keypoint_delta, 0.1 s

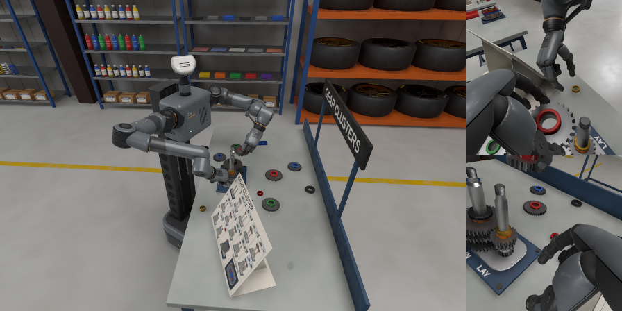R -77 871 996, -16 91 38, 97 7 25, 29, tips 17 15 123, 26 78 125, 6 44 75, -13 40 66. L 52 772 1126, -41 90 14, 22 -5 97, 39, tips 17 -8 124, 27 -84 125, 6 -45 64, -14 -42 57. Base. Camera 1881, 0 58 81, 100 0 0

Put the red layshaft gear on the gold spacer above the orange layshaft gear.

R500500500504500502496499499t500500500i501500500m500500500r500500499 L500499501497501483503499513t505461491i497538490m500500500r500500500 B500500500
